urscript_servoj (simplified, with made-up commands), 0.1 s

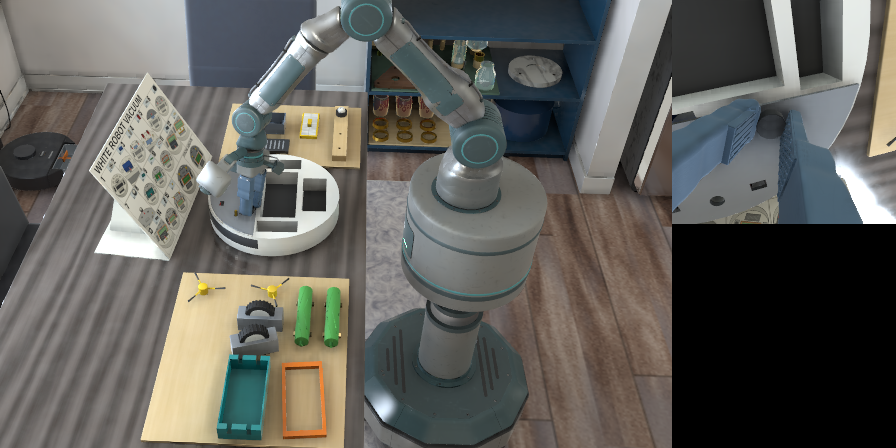R joints 1 37 108 21 33 8, 560 39 840, 9 19 -98, 42 88 21, 22. Torso joints 129. Base. Camera 338 1475 2103, 0 -74 -67, -100 -2 2
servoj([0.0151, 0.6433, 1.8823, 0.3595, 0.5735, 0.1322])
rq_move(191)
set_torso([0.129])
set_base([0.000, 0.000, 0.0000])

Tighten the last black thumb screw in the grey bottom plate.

servoj([-0.0101, 0.6161, 1.9408, 0.2945, 0.4453, 0.6868])
rq_move(220)
set_base([0.000, 0.000, -0.0001])
